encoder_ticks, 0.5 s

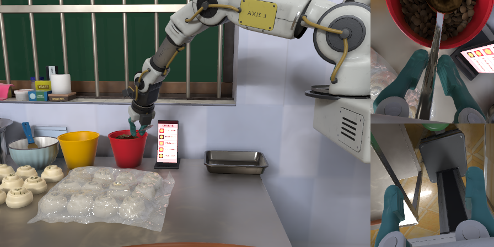R joints -34 18 -5 107 2 55 29, 402 21 319, 0 0 -100, 0 -100 0, 72. L joints 63 67 15 67 -4 21 156, 442 646 140, 40 26 -88, 54 -84 0, 10. Torso joints 769. Camera -552 437 388, 97 6 -22, 6 -100 0
1660,2256,1995,3264,2069,2672,2374,72,2764,2809,2221,2809,2006,2285,3818,10,769

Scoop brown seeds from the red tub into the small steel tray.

1659,2256,1995,3265,2069,2672,2374,72,2955,2847,2411,2985,1961,1988,3674,8,769
